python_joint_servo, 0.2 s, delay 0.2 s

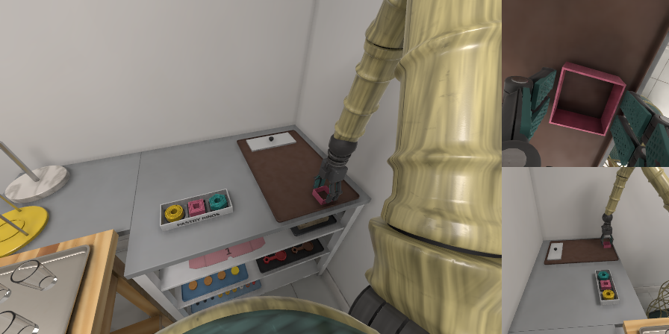R joints 147 19 -31 125 9 -19 49, 494 -530 882, -1 1 -100, -100 5 1, 73. Torso joints 622. Base. Head -24 41. Camera 127 -35 1479, 69 -31 -66, -41 -91 0
arm.servo_j([2.561, 0.330, -0.541, 2.174, 0.155, -0.332, 0.847])
arm.gripper.move(0.073)
torso.move(0.622)
base.move(0.000, 0.000, 0.000)
head.move(-0.418, 0.715)

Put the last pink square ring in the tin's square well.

arm.servo_j([2.567, 0.327, -0.544, 2.174, 0.154, -0.338, 0.847])
arm.gripper.move(0.060)
